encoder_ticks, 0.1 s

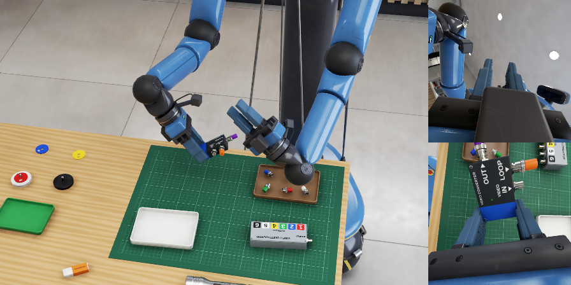R joints 6 23 80 39 -104 69, 574 -129 120, 0 61 -79, 91 33 26, 47. L joints -9 34 33 127 -104 -27, 560 -34 279, -10 -77 64, -6 64 76, 24. Torso joints 716. Camera 1842 379 1413, -69 -26 -68, -32 95 -3
2114,2313,2959,2492,867,2830,47,1947,2431,2425,3498,869,1736,24,716

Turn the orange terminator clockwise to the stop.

2061,2385,2841,2338,886,2768,37,1947,2430,2426,3498,868,1736,24,716
